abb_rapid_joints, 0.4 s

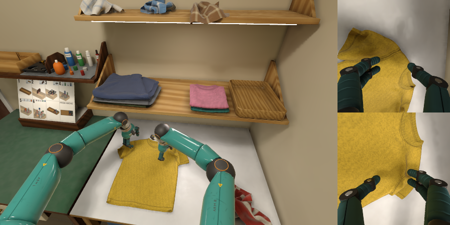R joints 113 41 -79 72 -102 77 -102, 665 -69 853, 30 -1 -96, 90 -35 28, 59, tips 0 -39 145, 12 38 147, -12 38 147. L joints 112 40 -80 49 -93 68 14, 744 142 846, 32 -6 -94, 88 -35 32, 60, tips 0 39 146, 12 -38 147, -12 -38 147. Torso joints 385. Base. Camera 47 -175 1601, 79 11 -60, 14 -99 -1
T_ROB_R: MoveAbsJ [112.7,40.6,-78.9,71.9,-101.5,77.1,-101.8], vmax, fine, tool0;
T_ROB_R: g_MoveTo 59.4;
T_ROB_R: Set_thumb [0.0,-38.6,145.4];
T_ROB_R: Set_index [11.5,37.6,146.8];
T_ROB_R: Set_middle [-11.5,38.2,146.5];
T_ROB_L: MoveAbsJ [111.6,40.3,-80.3,49.4,-92.6,67.8,14.0], vmax, fine, tool0;
T_ROB_L: g_MoveTo 59.8;
T_ROB_L: Set_thumb [0.0,39.1,145.7];
T_ROB_L: Set_index [11.5,-37.6,146.8];
T_ROB_L: Set_middle [-11.5,-37.8,146.8];
Set_torso [385.0];
Set_base [0.0,0.0,0.0];

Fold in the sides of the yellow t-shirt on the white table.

T_ROB_R: MoveAbsJ [114.4,41.2,-78.2,85.0,-99.3,84.0,-75.0], vmax, fine, tool0;
T_ROB_R: g_MoveTo 59.3;
T_ROB_R: Set_thumb [0.0,-39.3,145.2];
T_ROB_R: Set_index [11.5,37.7,146.0];
T_ROB_R: Set_middle [-11.5,38.3,146.3];
T_ROB_L: MoveAbsJ [112.0,42.0,-80.5,54.3,-92.1,69.9,2.3], vmax, fine, tool0;
T_ROB_L: g_MoveTo 60.3;
T_ROB_L: Set_thumb [0.0,39.2,145.7];
T_ROB_L: Set_index [11.5,-38.4,146.8];
T_ROB_L: Set_middle [-11.5,-38.3,146.9];
